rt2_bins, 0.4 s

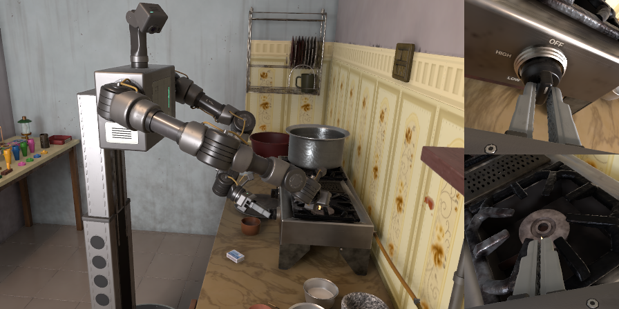R 728 -105 1052, 28 80 -53, 94 -33 0, 2. L 551 -33 954, 88 -23 -41, -13 -96 27, 14. Base. Camera 598 -1402 1611, -13 95 -30, 99 15 2

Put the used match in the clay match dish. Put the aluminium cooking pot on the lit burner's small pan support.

0 128 128 128 128 128 128 254 128 129 128 73 125 129 229 128 128 128
